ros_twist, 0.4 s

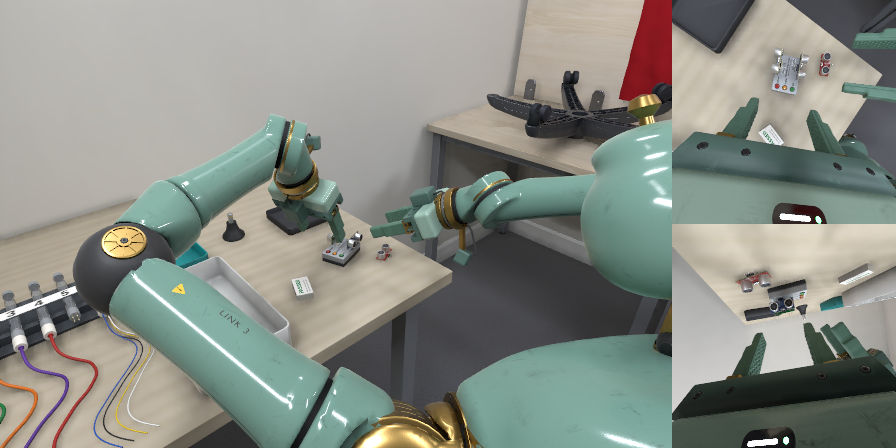R 673 197 90, 47 77 -44, -85 52 1, 54. L 645 316 101, 37 -21 -91, -52 -85 -2, 68. Camera -53 278 514, 87 1 -50, -1 -100 -4

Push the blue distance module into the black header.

right_twist: {linear: {x: -0.013, y: -0.018, z: 0.023}, angular: {x: 0.00, y: 0.00, z: 0.00}}
right_gripper: {position: 0.054}
left_twist: {linear: {x: -0.013, y: 0.008, z: 0.038}, angular: {x: 0.00, y: 0.00, z: 0.00}}
left_gripper: {position: 0.068}
